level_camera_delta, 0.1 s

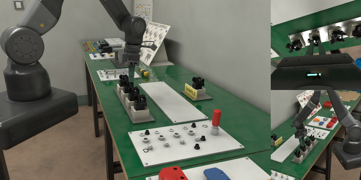R -21 312 966, -8 100 -1, 12 0 -99, 16. Base. Camera 406, 0 35 94, 100 0 0

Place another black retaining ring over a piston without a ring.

R500500500500500500515 B500500500
